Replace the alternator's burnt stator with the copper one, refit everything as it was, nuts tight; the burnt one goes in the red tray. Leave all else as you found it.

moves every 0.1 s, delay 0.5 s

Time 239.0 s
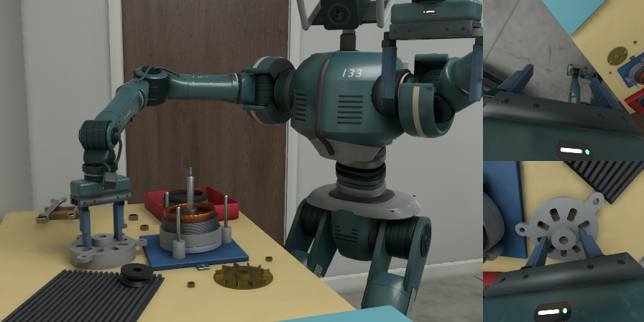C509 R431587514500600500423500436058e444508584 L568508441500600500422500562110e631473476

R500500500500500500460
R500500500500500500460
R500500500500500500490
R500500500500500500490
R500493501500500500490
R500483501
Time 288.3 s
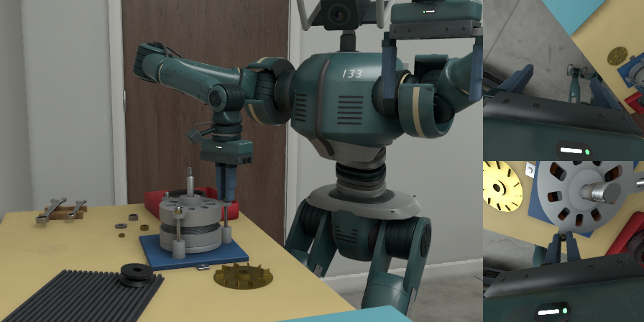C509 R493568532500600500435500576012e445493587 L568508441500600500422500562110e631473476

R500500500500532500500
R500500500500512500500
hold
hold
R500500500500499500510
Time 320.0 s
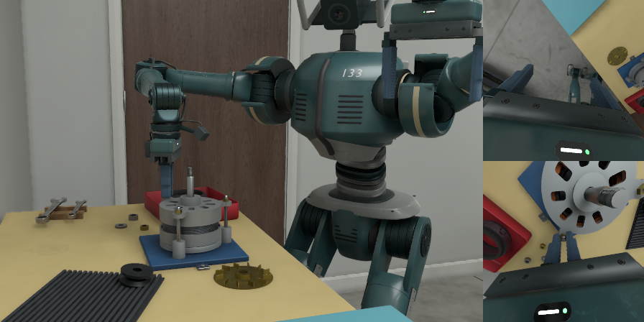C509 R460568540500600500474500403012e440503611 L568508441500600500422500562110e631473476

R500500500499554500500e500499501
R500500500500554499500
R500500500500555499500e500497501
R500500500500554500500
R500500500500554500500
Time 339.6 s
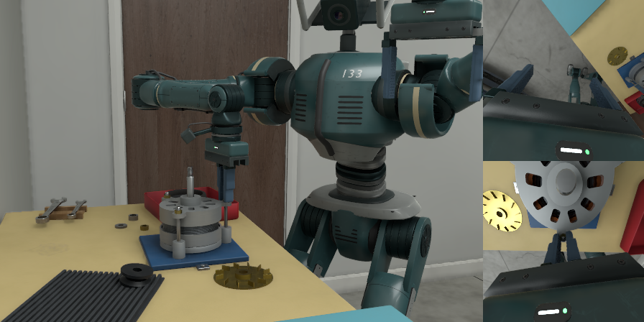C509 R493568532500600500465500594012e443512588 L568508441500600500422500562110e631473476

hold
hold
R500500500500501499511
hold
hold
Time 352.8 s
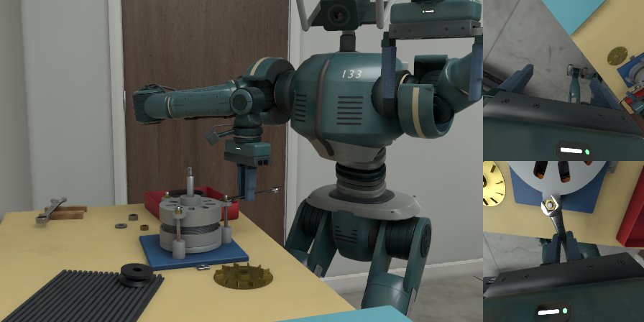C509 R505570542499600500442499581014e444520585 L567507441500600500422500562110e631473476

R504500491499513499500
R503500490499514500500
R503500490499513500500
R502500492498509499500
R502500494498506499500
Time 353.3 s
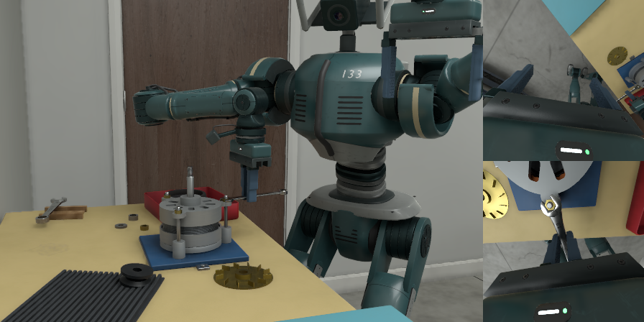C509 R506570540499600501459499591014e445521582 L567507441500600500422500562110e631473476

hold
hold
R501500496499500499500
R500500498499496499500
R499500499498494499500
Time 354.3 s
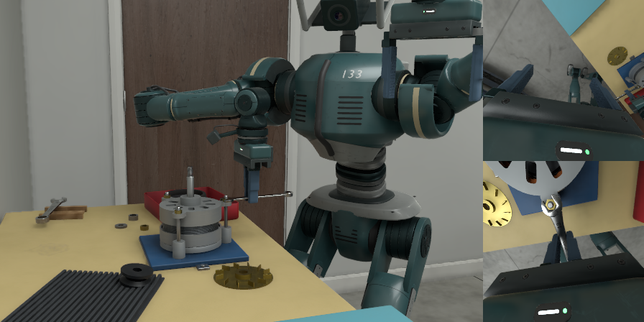C509 R507570539500600500463500593013e446521581 L568508441500600500422500562110e631473476

R507500506
R506500505
R504500503
hold
hold
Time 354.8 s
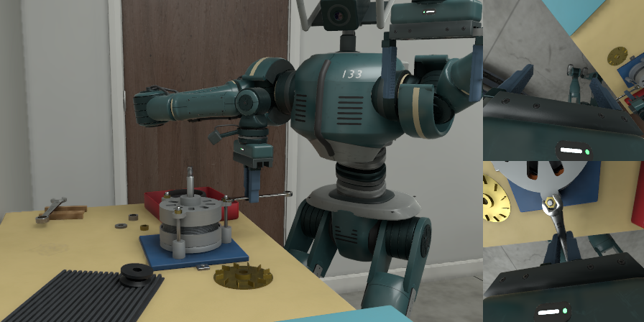C509 R508570540500600500461500592013e446521581 L568508441500600500422500562110e631473476

hold
R500489500500489500500
R500476500500478500500
R498466496499467500500e500477497
R495462494500459500500
R490465490500455500500
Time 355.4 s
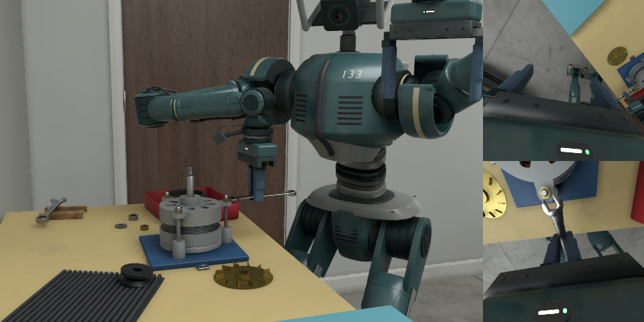C509 R510570541500600500461500592013e446521580 L568508441500600500422500562110e631473476

R486471485500454500500e499475504
R480478479500454501500e499478504
R476484474500455501500e500490501
R472491470500455500500e500490502
R468496466500454500500e502493498
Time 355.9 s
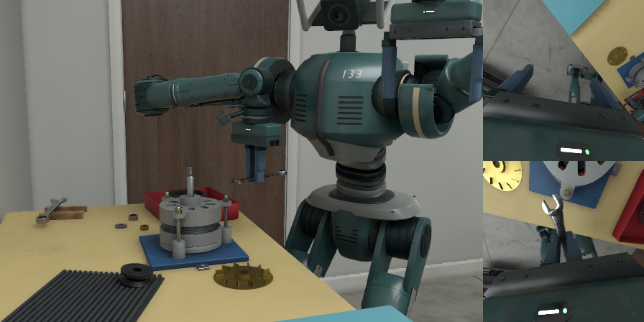C509 R508555540500600500419500559013e446512580 L568508441500600500422500562110e631473476

R467497464500454501500e503501493
R467497464500453501500e504503490
R466498464499453501500e505500489
R466498463499453500500e507500485
R467498464500454500500
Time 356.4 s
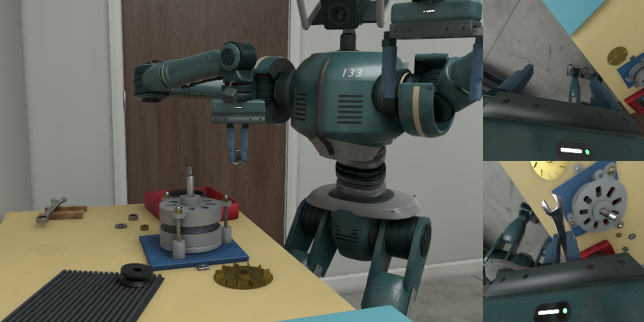C509 R496546526501600500402501479013e446504581 L568508441500600500422500562110e631473476

R468499465500454501500
R471504468499454501500
R474509472499454501500
R479518478499454501500
R484525483500454501500
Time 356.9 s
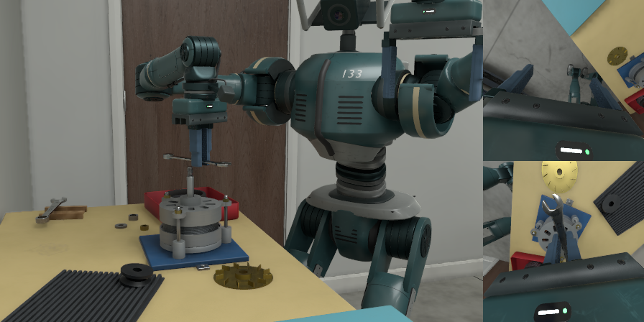C509 R478545507501600500452501412013e449505573 L568507441500600500422500562110e631473476

R490534488500454501500
R494537492500456500500
R498535497500464500500
R500529499500474500500
R501520502499486500500
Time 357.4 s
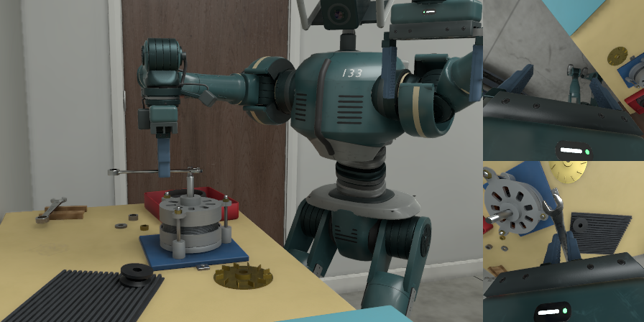C509 R463552492500600500542500409013e454507565 L568508441500600500422500562110e631473476

R501512504
R501506503
R500502501
hold
hold
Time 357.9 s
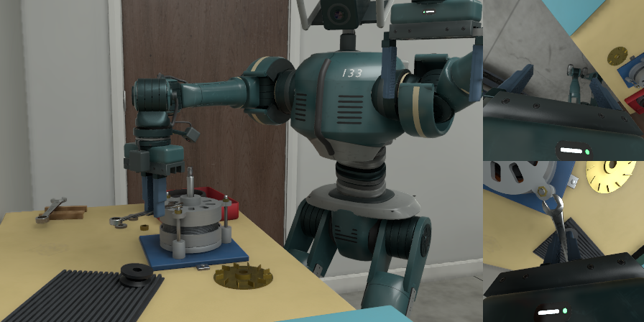C509 R462569490500600500584500446013e455515565 L568508440500600500422500562110e631473476

hold
R500499500500499500500
R500499501500498500500
R501500502
R501500503
R502500504
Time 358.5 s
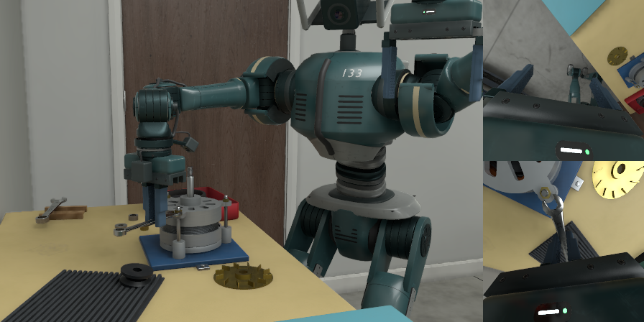C509 R462570491500600500584500446013e454516566 L568508441500600500422500562110e631473476

R502500504
R502500504
R501500505
R501499505
R501499505
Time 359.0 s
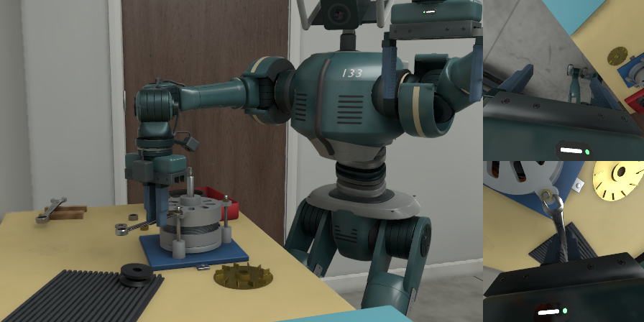C509 R462570492500600500585499448013e453516567 L568508441500600500422500562110e631473476

hold
R500500501
hold
hold
R499500501501502500500
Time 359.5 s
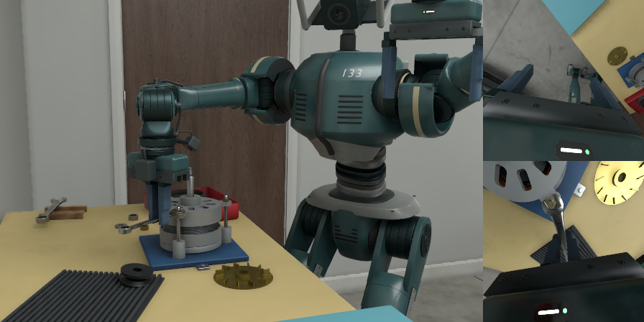C509 R463570494500600500585499448013e452516569 L568508441500600500422500562110e631473476

R498500502501506500500
R496500503500509500500
R495500504500510500500
R495500504500511500500
R495500504500511500500
R496500505500511500500
R495500505500512500500
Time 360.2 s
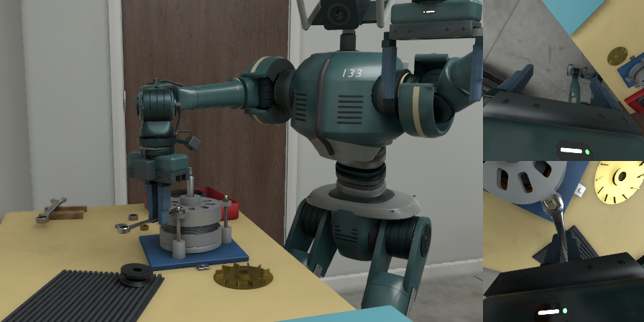C509 R462570495500600500582500443013e452516569 L568508440500600500422500562110e631473476

R496500505500512500500
R496500505500512500500
R496500506500512500500
R496500506500512500500
R496500506501512500500
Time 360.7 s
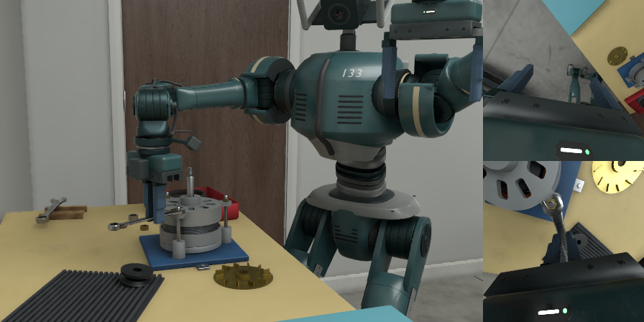C509 R460570496500600500569500428013e450516571 L568508440500600500422500562110e631473476

R496500506501512500500
R496500507501512500500
R496500507500512500500
R497500507500513500500
R497500507501513500500
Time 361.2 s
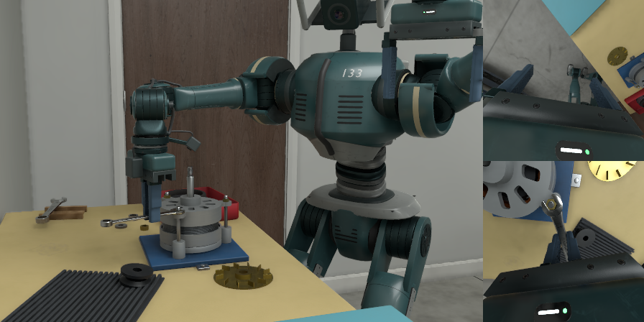C509 R458570498500600500556500417013e449517573 L568508440500600500422500562110e631473476

R497500508501513500500
R497500508501513500500
R498500508501513499500
R498500508501513499500
R498500509501513500500
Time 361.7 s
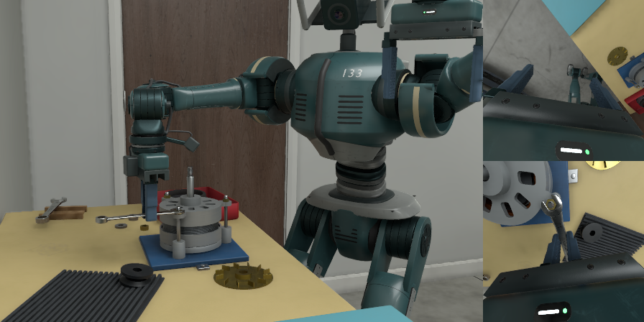C509 R457570501500600499540499408014e448517576 L568508440500600500422500562110e631473476

R498500509501513500500
R499500509501513500500
R499500509501513500500
R499500509501513499500
R499501509501513499500
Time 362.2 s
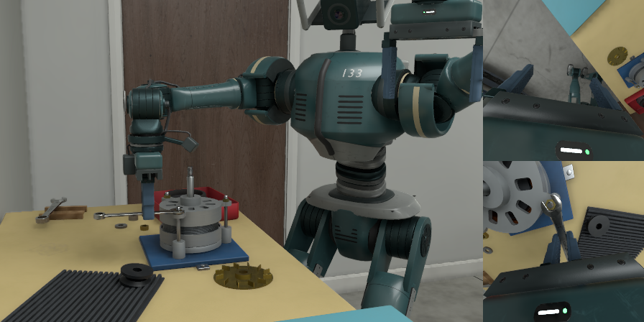C509 R456570503500600499522499402014e447517578 L568508440500600500422500562110e631473476

R500500510501513499500
R500500510501514500500
R500500510502514500500
R501501510502514500500
R501501509502511499500
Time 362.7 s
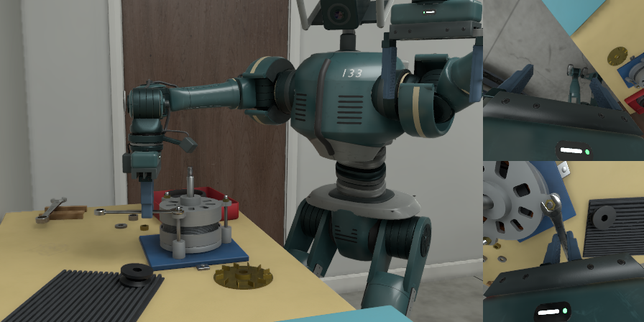C509 R455570506500600499504499400014e446517581 L568508440500600500422500562110e631473476

hold
hold
R501500506
hold
R501500505501502500500
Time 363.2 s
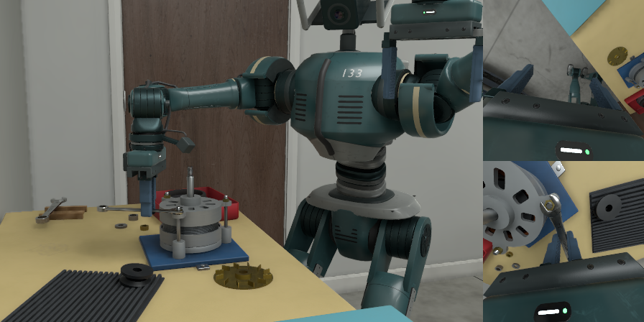C509 R455570508500600499485499401014e445518583 L567508440500600500422500562110e631473476

R500500503501498500500
R500500501502494500500
R500500499502492500500
R500501498501493500500
R499501498
R497500499
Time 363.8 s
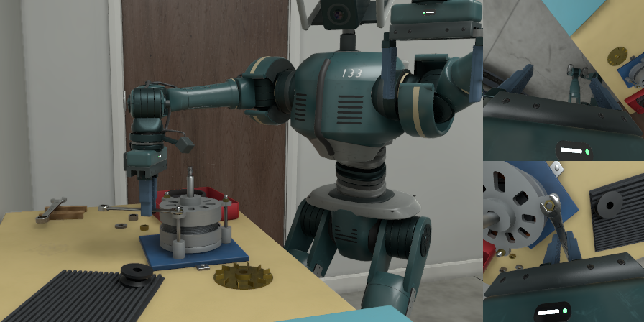C509 R455570508500600499486499401014e445518583 L567508440500600500422500562110e631473476

R494499499
R492499498
R491500498
R494500498
hold
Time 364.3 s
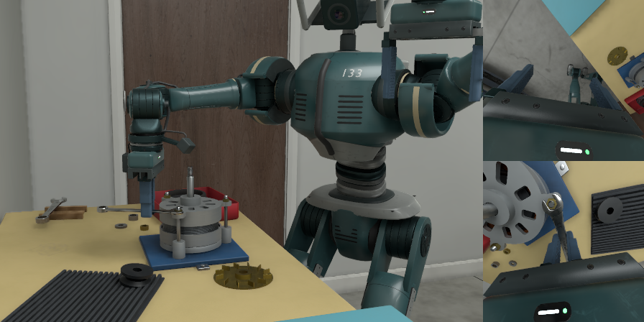C509 R454570507500600500494500400013e445518582 L568508441500600500422500562110e631473476

R499499500
hold
hold
R500491501
R499482505
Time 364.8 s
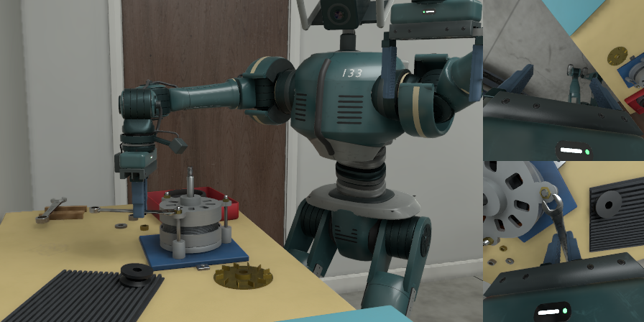C509 R451570507500600500495500400013e445517581 L568508441500600500422500562110e631473476

R495479514
R491483525
R487490535
R485496543
R485500546
R485501544
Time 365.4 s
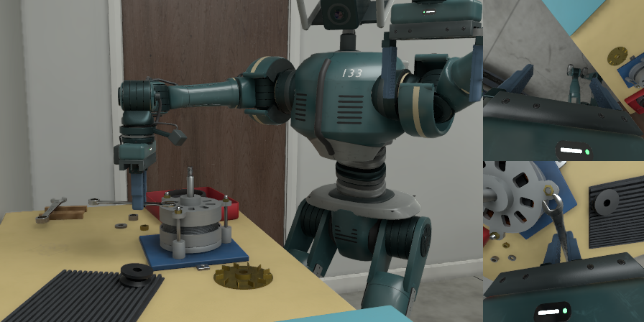C509 R450564509500600500495500400013e444515584 L568508440500600500422500562110e631473476

R487505535
R490510526
R495515515
R498517506500501500500
R501514501
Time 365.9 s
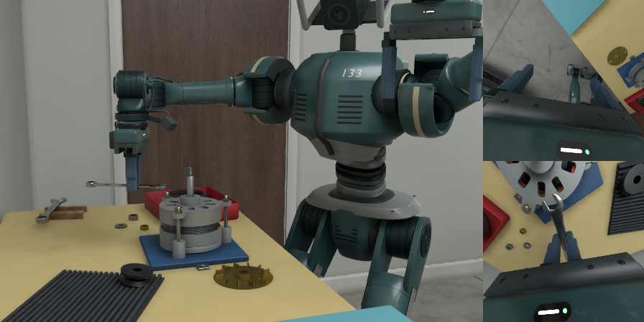C509 R443562531500600500494500400013e440514606 L568508441500600500422500562110e631473476

R504510501
hold
R501502500
R500500500
hold
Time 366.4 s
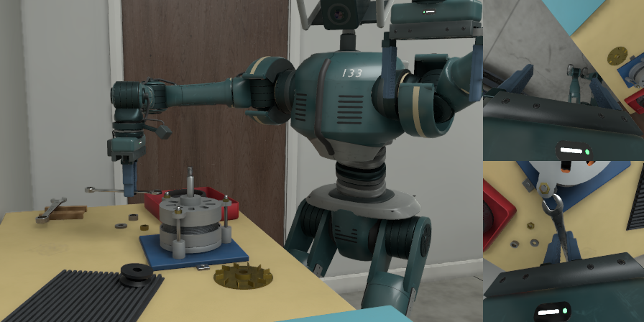C509 R440569539500600500494500400013e440517614 L568508441500600500422500562110e631473476

hold
R501500500
R502500501
R502500501
R503500501
R504500500
R506500500
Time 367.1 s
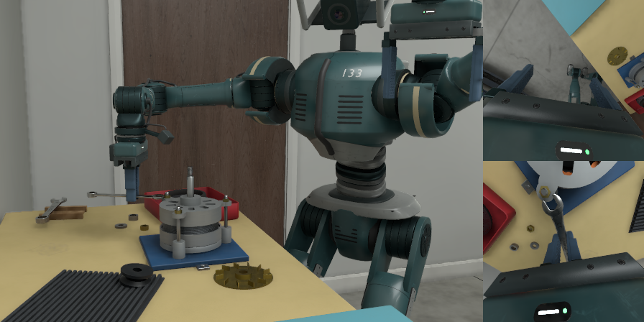C509 R441570539500600500494500400013e440517614 L568508441500600500422500562110e631473476

R505500500500499500500
R505500501
R505500501
R504500501
hold
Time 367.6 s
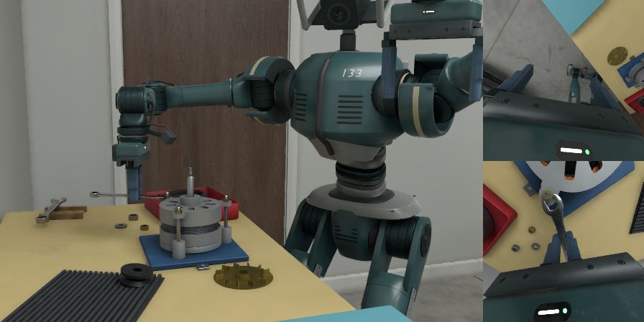C509 R443570539500600500494500400013e440517615 L568508441500600500422500562110e631473476

R501500500
hold
hold
R501500501500502500500
R501500504500506500500
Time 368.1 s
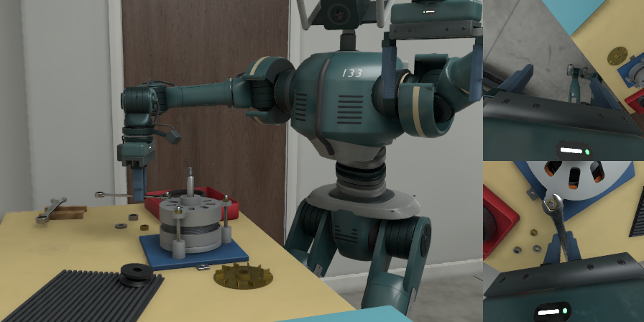C509 R445570540500600500494500400013e440517615 L567508441500600500422500562110e631473476

R501500505500510500500
R501500505500510500500
R501500505500511500500
R502500506500511500500
R502500506500511500500
R502500506500511499500
R502500506500512499500
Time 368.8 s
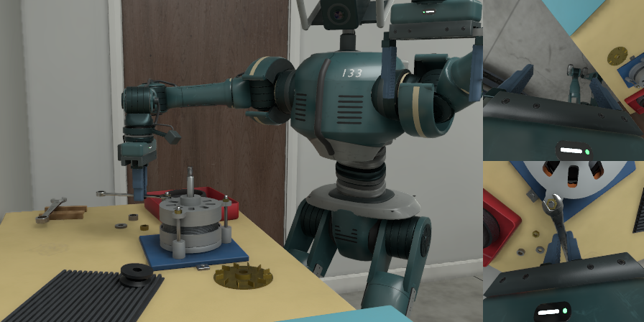C509 R445570541500600500485500401013e440517617 L568508441500600500422500562110e631473476

R503500506500512499500e500495506
R503500506501512500500e500496505
R503500506501512500500
R504500506500512500500
R504500506500512499500
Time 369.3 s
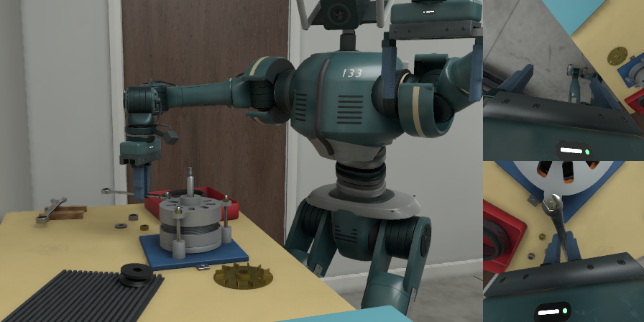C509 R446570544500600499467499406013e440517619 L568508440500600500422500562110e631473476

R504500506500512499500
R504500506500512499500
R505500506501512499500
R505500506501512499500
R505500506500512499500
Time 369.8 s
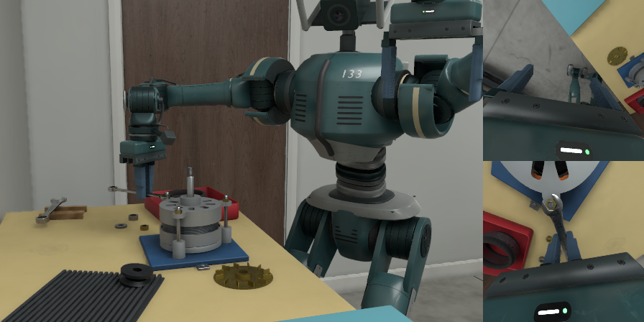C509 R447570547499600499448499414014e441516622 L567508440500600500422500562110e631473476

R506500506500512499500
R506500506501513499500
R506500505501513499500
R506500505501513499500
R507500505500513499500
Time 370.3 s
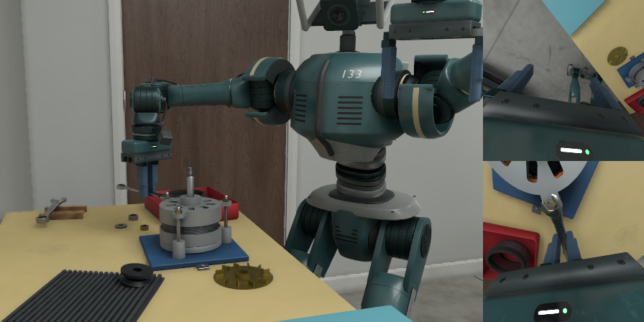C509 R448570549499600499435499424014e441516624 L567508440500600500422500562110e631473476

R507500505500513499500
R508500505501513499500
R508500505501513499500
R508500505501513499500
R509500505500513499500
